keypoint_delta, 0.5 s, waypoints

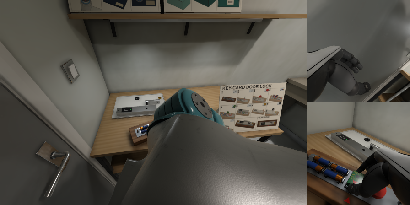R 51 509 416, -44 87 -20, -45 -2 89, 20, tips 15 23 124, 14 71 125, 6 44 63. L -121 605 -329, -10 18 98, 99 1 10, 38, tips 15 -20 124, 21 -74 125, 4 -74 125. Base. Head -76 40. Camera 1395, 0 65 76, 100 0 0

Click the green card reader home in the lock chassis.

R499503500494500513507500486t501529490i505470490m500501500 L500500500504500501496500500t500501500i500500500m500500500 B500500500
